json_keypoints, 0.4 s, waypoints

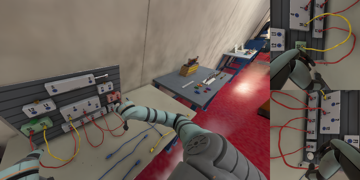R 465 -251 173, 26 -52 -81, 87 49 -3, 12, tips 14 22 91, 14 57 92, 6 37 63. L 443 182 158, 21 53 -82, -94 35 -1, 13, tips 14 -22 90, 14 -57 92, 5 -37 62. Base. Head -38 31. Camera 105 -55 638, 64 -52 -57, -61 -79 5
{"right": {"points": [433.6, -188.9, 269.9, 451.1, -259.5, 173.1, 479.4, -243.5, 172.0], "thumb": [14.0, 21.9, 90.7], "index": [14.4, 56.9, 91.6], "middle": [5.6, 37.1, 62.7]}, "left": {"points": [418.7, 118.7, 257.2, 428.2, 187.6, 158.0, 458.7, 176.3, 158.5], "thumb": [14.0, -22.0, 90.3], "index": [14.5, -57.4, 91.9], "middle": [5.2, -36.8, 62.1]}, "base": [0.0, 0.0, 0.000], "head": [-0.656, 0.541]}

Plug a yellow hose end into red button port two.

{"right": {"points": [435.0, -271.6, 234.3, 430.8, -342.7, 136.3, 462.9, -337.2, 136.4], "thumb": [14.1, 21.8, 90.6], "index": [14.7, 56.5, 92.0], "middle": [5.6, 37.1, 62.8]}, "left": {"points": [408.0, 129.8, 230.9, 387.6, 198.3, 133.2, 420.0, 200.2, 133.1], "thumb": [14.1, -22.4, 89.9], "index": [14.4, -56.9, 91.8], "middle": [5.2, -36.8, 62.2]}}
